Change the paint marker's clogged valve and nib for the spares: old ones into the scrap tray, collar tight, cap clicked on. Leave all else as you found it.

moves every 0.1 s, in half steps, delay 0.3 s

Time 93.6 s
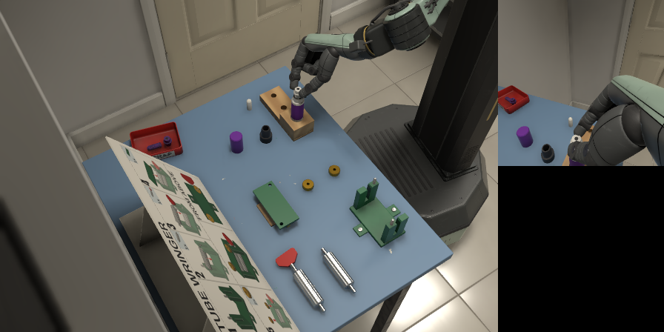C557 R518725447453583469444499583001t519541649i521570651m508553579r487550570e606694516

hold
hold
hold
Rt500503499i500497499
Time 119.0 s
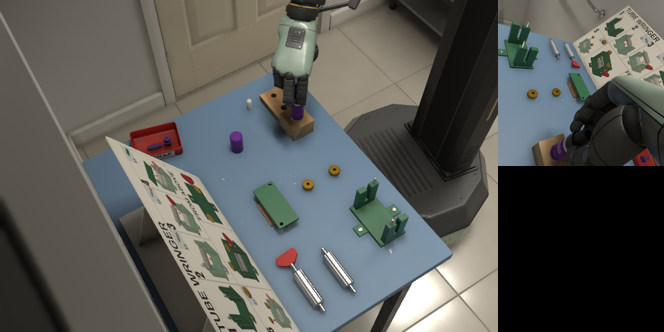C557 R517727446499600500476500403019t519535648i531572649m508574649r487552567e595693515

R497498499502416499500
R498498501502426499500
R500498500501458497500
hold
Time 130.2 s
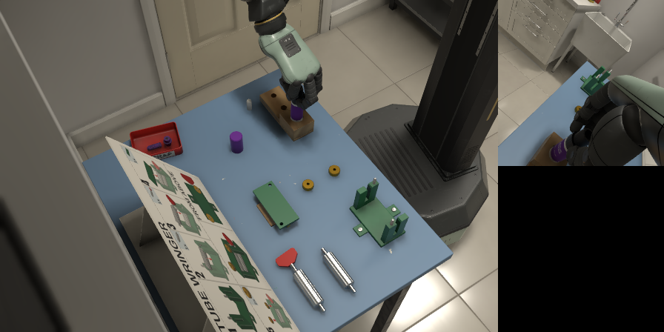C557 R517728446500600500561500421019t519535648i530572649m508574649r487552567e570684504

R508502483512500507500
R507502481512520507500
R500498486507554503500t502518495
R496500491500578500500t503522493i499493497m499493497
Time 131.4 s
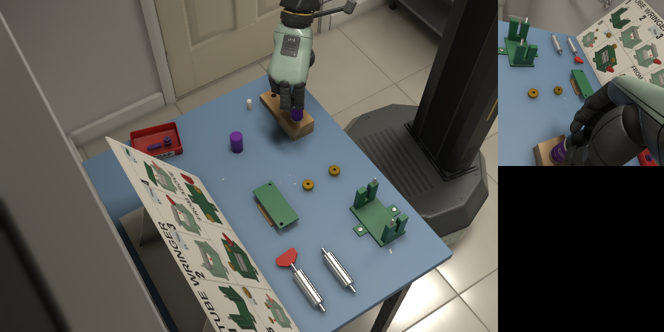C557 R516728444505600507462508408019t520534648i531572649m508573649r487552567e590692511

R491500504499566503500
R492500506501566502500
R493498507500566500500
R494500506500568500500
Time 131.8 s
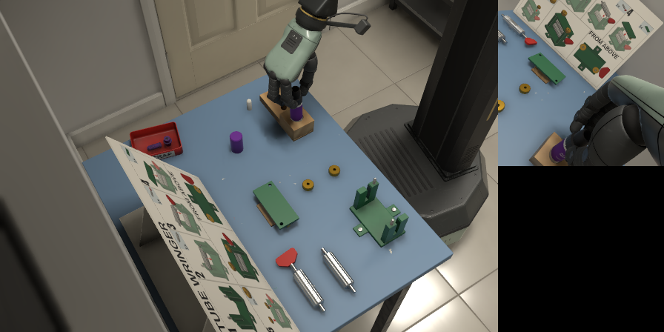C557 R515728445507600503417508445019t520534648i531571649m508573649r487552567e598693514

R496500508501572502500
R498500508501574502500
R501500509501574502500
R502500511503578501500
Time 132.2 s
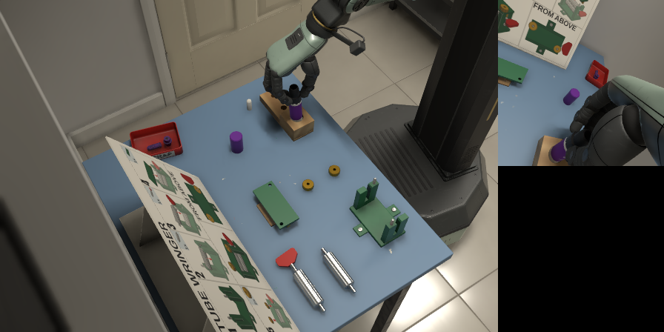C557 R514728446508600499401508487019t520534648i531571649m508573649r487552567e598693512

R504500509502582499500
R506500508503576501500
R511498498508546504500
R514498488513506508500
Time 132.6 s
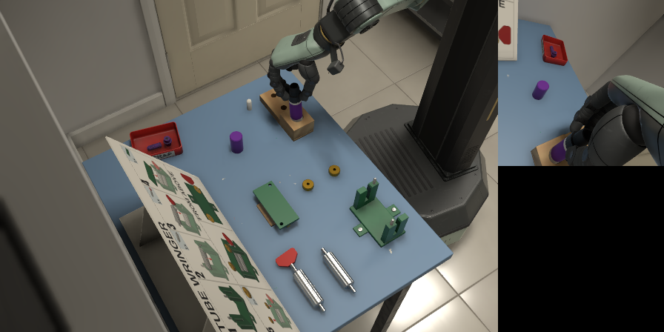C557 R514728447505600494415507552019t520534648i531572650m508573649r487552567e593691502

R511498488509460506500
R505500497503428501500t501520494i498491497m500492497
R501500502500420500500t501517495i499492497m500494498
R501500502499422498500t501521493i498490496m499492497
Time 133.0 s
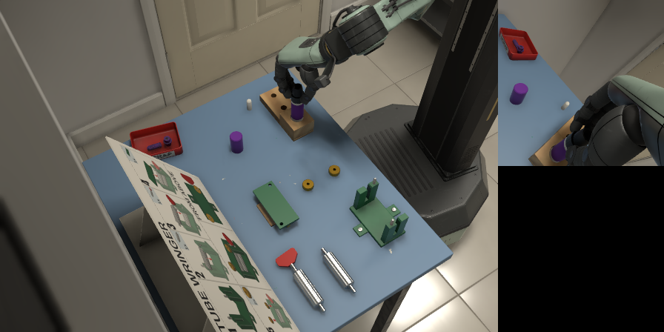C557 R516728446500600500418500557019t520535648i531572650m508574649r487552567e593690500

R501500502499426498500t501524492i498489496m499490496
R500500500498430501500
R500498500498434501500t502523492
R501498502497436499500
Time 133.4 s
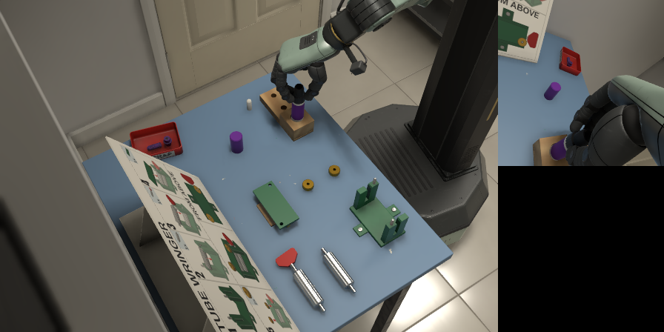C557 R517728446501600501400501502019t519535648i531572649m507574650r487552567e601694512

R501498502497438499500
R501500502497440499500
R500500500497440499500
R500498500499438498500
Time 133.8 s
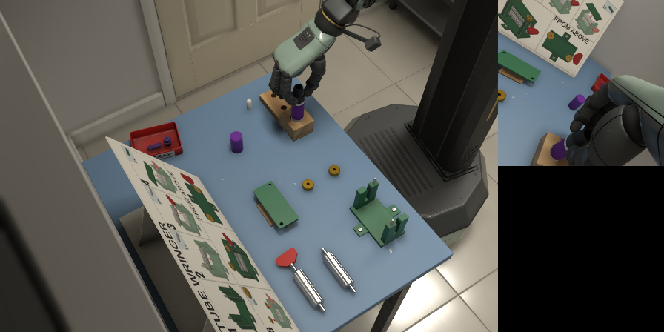C557 R517728446500600501409501459019t519535648i531572649m507574650r487552567e604694517

R500498500499436498500
R498498501499436498500
R498498501499434498500
R500498500499428498500
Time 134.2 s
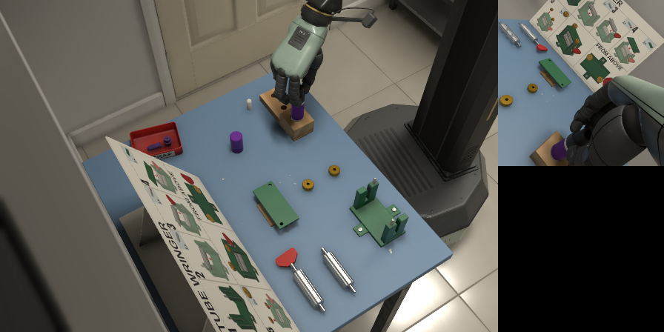C557 R517728446500600501438501422019t519535648i531572649m507574650r487552567e602694517

R500498500500424500500
R498498501500420500500
R498500501501416497500
R498498501501416497500
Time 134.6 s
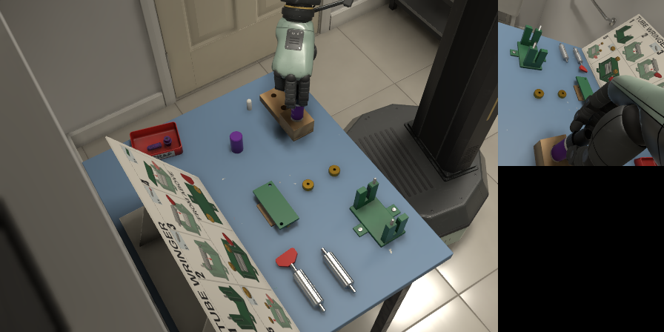C557 R517728446499600500486500401019t519536648i531572649m507574650r487552567e592693514

R500498500501420497500
R500496500501448497500
R500496500502480499500
hold
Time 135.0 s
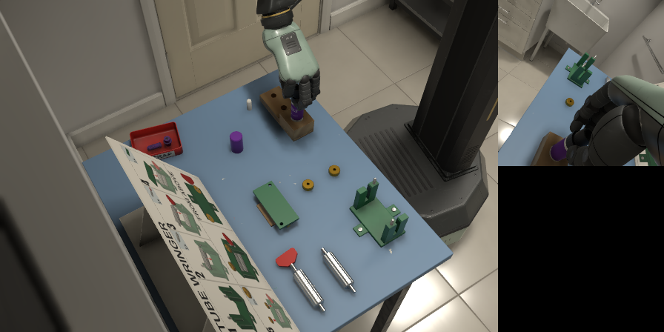C557 R517728446499600500554500416019t519536648i531572649m507574650r487552567e573686505

hold
hold
R504500488507502503500
R508502480512506507500
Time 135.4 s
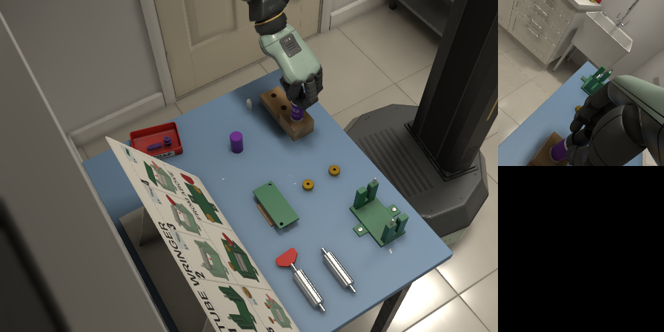C557 R517728446500600500562500421019t519536648i531572649m507574650r487552567e570684504

R506500484511536505500
R501500490504568502500
R496500493500582500500
R492500496498584501500
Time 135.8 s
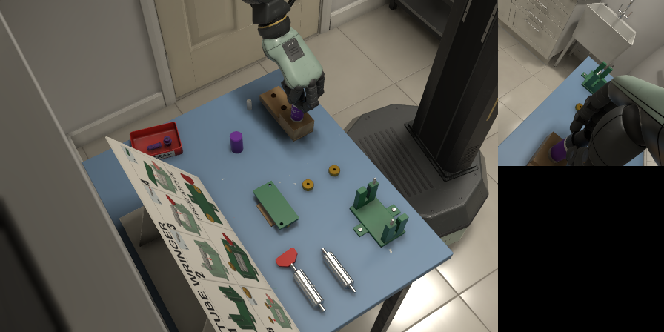C557 R517728444497600506557507418019t519534648i531571649m507573649r487552567e571685502

R491500497499584503500
R492500498499582503500
R493500500498578501500
R492500503498574501500
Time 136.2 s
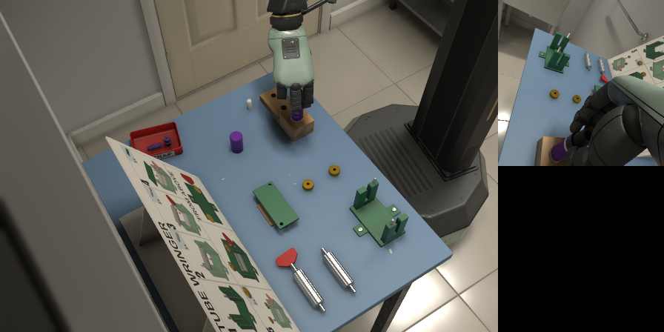C557 R516728444502600508499508400019t519534648i531571649m507573649r487552567e582689508

R491500504499570503500
R491500504501568502500
R492500506501568502500
R492500506501568502500
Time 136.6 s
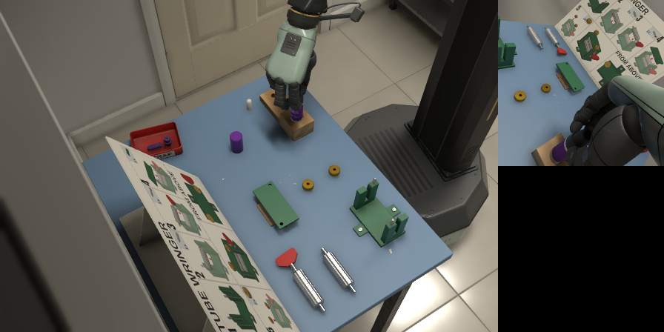C557 R515728444506600506443508418019t519534648i531571649m507573649r487552567e593693512

R494500506501568502500
R496500505501568502500
R497500507501568502500
R500500507501564502500
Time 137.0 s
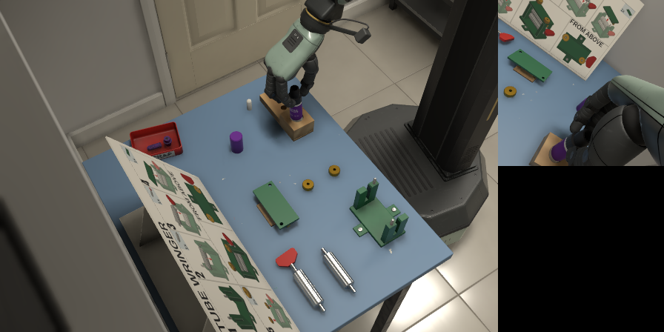C557 R514728445508600503410508457019t519534648i531571649m507573649r487552567e598693513

R513500501501538509500
R522498497503506515500
R516498499502470511500
R507500500501446502500
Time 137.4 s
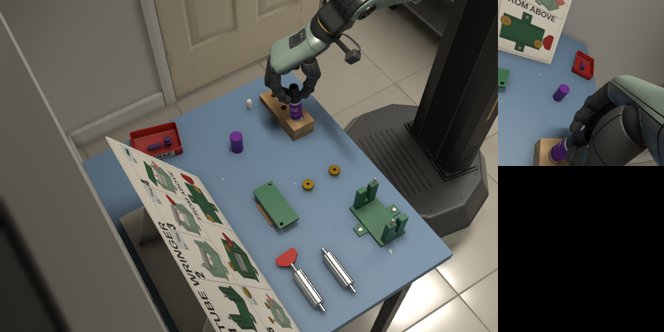C557 R515728446504600499400504505019t519535648i531572649m507573649r487552567e599693511

R501500502501438497500
R498500501499436498500
R499502503500438500500
R501500502500440500500
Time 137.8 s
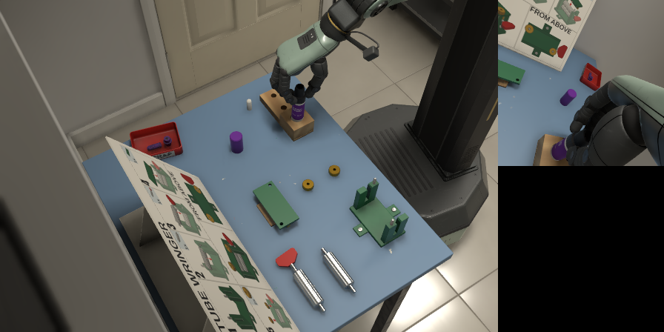C557 R517728446500600501402500478019t519535648i531572649m507573649r487552567e603694515

R501498502499440498500
R498498501499440498500
R498500501499438498500
R501500502499436498500
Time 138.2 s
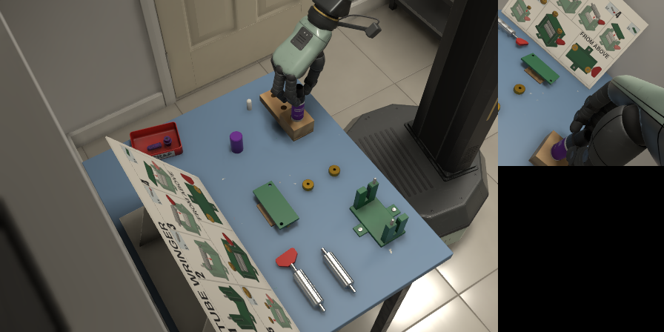C557 R517728446500600501427500431019t519535648i531572649m507573649r487552567e603694518

R500498500499432498500
R498498501501428497500
R498498501501424497500
R498500501501420497500
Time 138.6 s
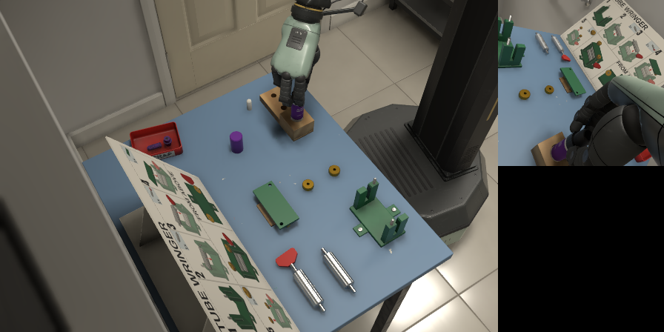C557 R517728446499600500463500407019t519535648i531572649m507573649r487552567e598694516

R498500501502418499500
R498498501500416500500t504524493
R500496500501422497500
R499496498501454497500
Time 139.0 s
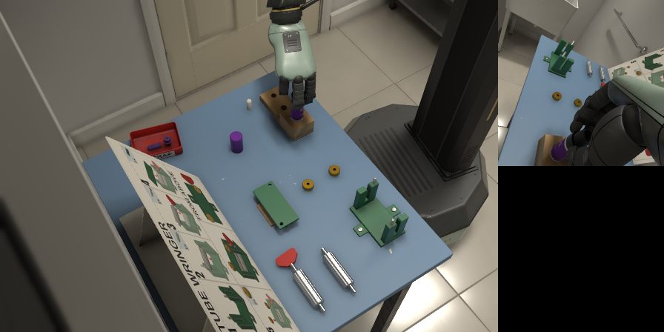C557 R517729446499600500521500402019t519535648i531572649m507573649r487552567e584690511

hold
hold
hold
hold
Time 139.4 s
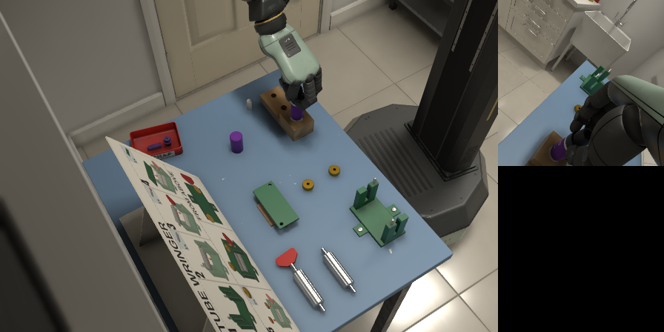C557 R516728446500600500561500421019t520535648i531572649m507573649r487552567e571685504

hold
R507502488508500504500t502527491i497486495m500488495r500499501
R513502479513506508500t503533487i497483493m500485493
R508500483511538505500t503534486i497482493
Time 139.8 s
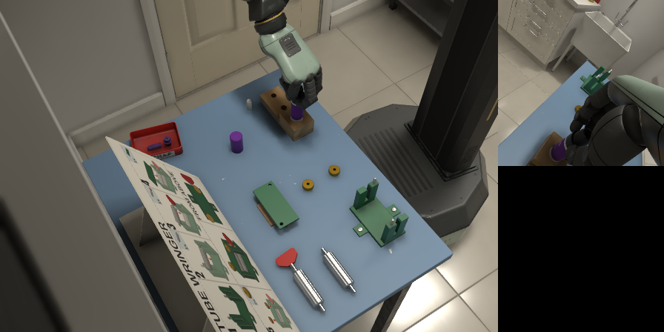C557 R517728446500600500561500421019t520535648i531572649m507573649r487552567e570684504

R501498490503570501500t503536486
R496498493498584501500i497484494
R493498493498588501500
R493500493499584503500
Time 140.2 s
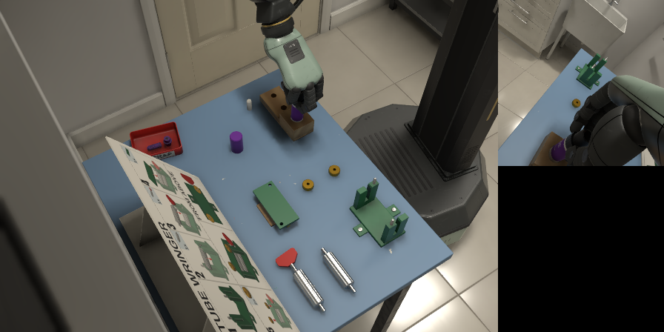C557 R517729444498600508544508411018t520534648i530571649m508572649r487551568e574686503

R494500492501578504500
R494498492499574506500
R494498492499572506500t509537486i498486495
R492500491500570507500
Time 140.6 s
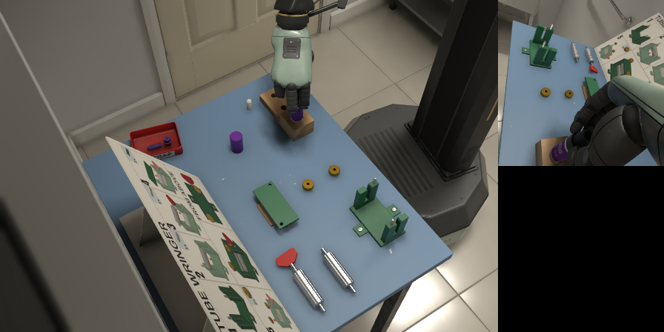C557 R516729443502600508481509402018t517534648i530570649m508573649r487551568e586691510

R490500492499568506500
R489498495501566504500t512537486i498488495
R486498497501566504500
R483500499499568503500t514537485m498483492
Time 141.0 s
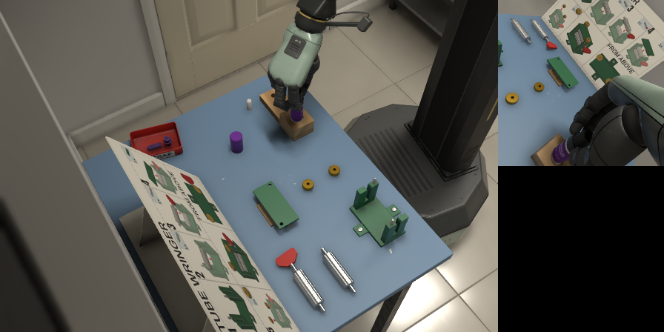C557 R516729443503600508434508426018t514534648i530569649m509574649r487551568e596693513

R483498504499570503500t516538485
R483498507499572503500
R483498507501574502500
R486498507501578502500
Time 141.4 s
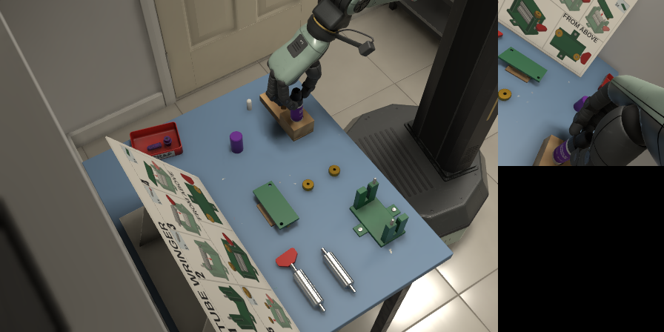C557 R515729443506600506406507467018t514533648i530567648m508573649r487551568e598693512

R487498509501582502500
R493498507501570502500t513538485m499485493
R507500503501538504500
R516500502500512507500
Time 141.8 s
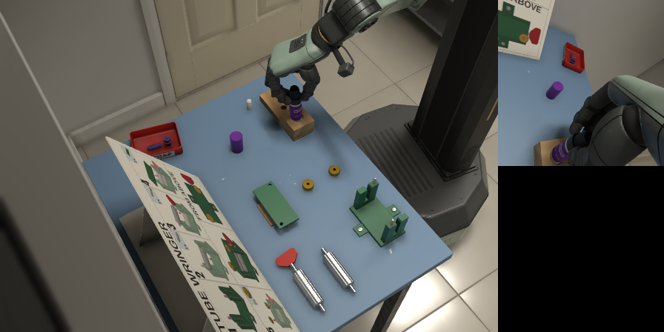C557 R514729445507600502403507523018t518533648i531569649m508572649r487551568e595692505

R517500503501504509500t507537485i497484494
R513500501501502509500t503535486i496482493m500487494
R508500497499500506500t500534486i496480492
hold
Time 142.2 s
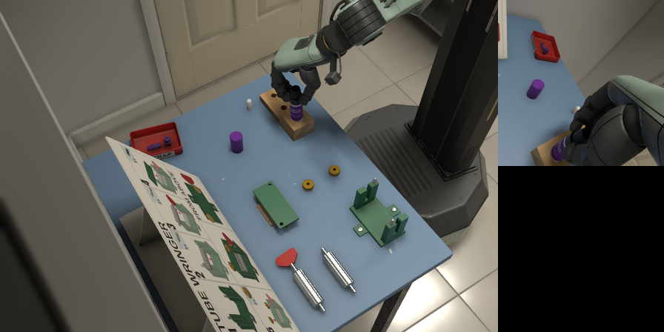C557 R515729446504600500411503546017t526536648i531573650m507572649r487551568e593691501

R500500500
Rt499534486
Rt499521493i499488496m500492496
Rt500504499i500498499m500499499
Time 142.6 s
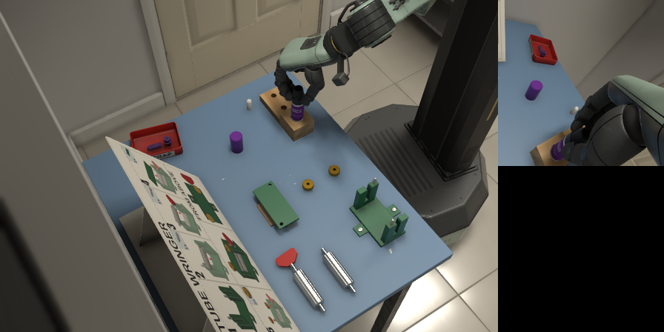C557 R516729446500600500412500547018t526536648i530574650m507571649r487551568e595691503

Rt501500500i500501500m500501500
Rt501500500
Rt500500499i499501500
Rt500500499m500501500
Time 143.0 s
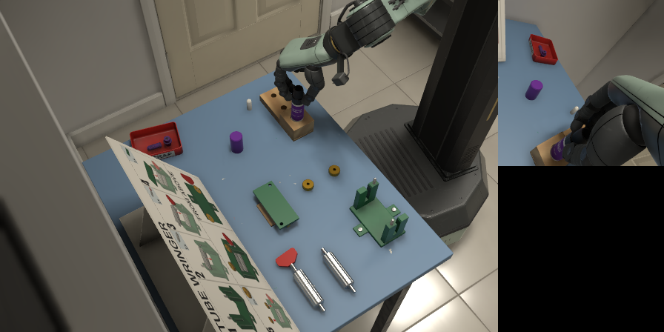C557 R517729446500600500412500547020t526535648i530574650m507573649r487551568e595691503

Rt500497500i499504500m500504500
Rt497493500i500508500m500510500r500498505
Rt495491501i501511500m501513501r500499506
Rt495491501i501510500m501512501r500499506
Rt497495500r500499506
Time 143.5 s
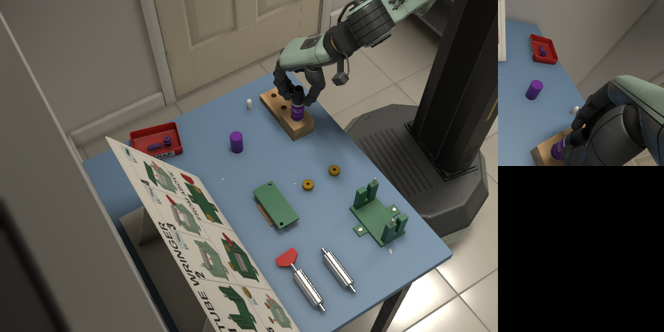C557 R517729446500600500412500547026t526532648i529578650m507576649r487551568e595691503

Rt498498500r500499506
Rr500499504
hold
R500496500500498500500
